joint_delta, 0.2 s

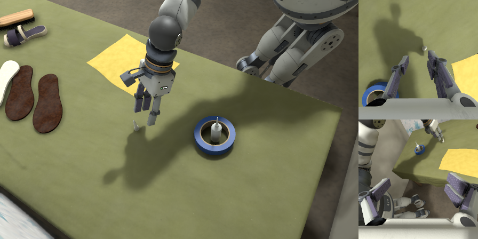R joints 137 69 96 126 136 55 3, 332 -81 299, 8 82 -57, 84 -37 -41, 120. L joints 143 -15 -41 78 -118 42 -30, 593 333 77, 35 12 -93, 31 -95 0, 45. Torso joints 363. Camera 563 736 618, -7 -55 -83, -97 23 -7

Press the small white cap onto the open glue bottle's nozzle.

R499500500499501500499500 L463512489421493513526500
